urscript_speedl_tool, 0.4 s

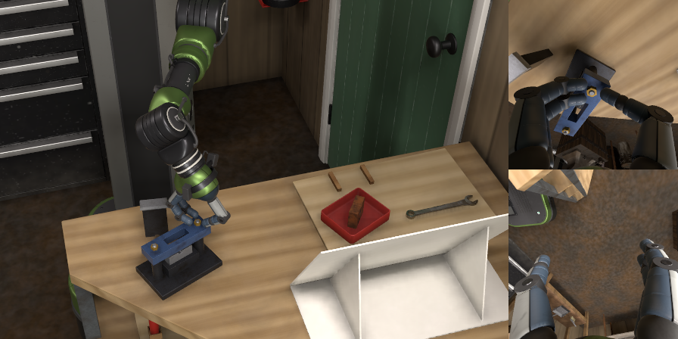R -561 1101 1056, 0 100 0, -8 0 -100, 126, tips 0 -75 146, 12 74 147, -12 74 147. L -110 1185 1139, -1 100 0, 88 1 -47, 16, tips 0 18 129, 12 -16 131, -12 -16 131. Base. Camera 1285, 0 67 74, 100 0 0

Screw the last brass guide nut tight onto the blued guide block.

speedl(in_tool([0.000, 0.000, 0.000, 0.00, 0.00, 0.00]), a=5) # right
rq_move(0) # right
set_thumb([0.000, 0.000, 0.000]) # right
set_index([0.000, 0.000, 0.000]) # right
set_middle([0.000, 0.000, 0.000]) # right
speedl(in_tool([0.003, -0.002, -0.001, 0.00, 0.00, -1.76]), a=5) # left
rq_move(243) # left
set_thumb([0.000, -0.014, 0.000]) # left
set_index([0.000, 0.016, -0.002]) # left
set_middle([0.000, 0.013, 0.000]) # left
set_base([0.000, 0.000, 0.000])
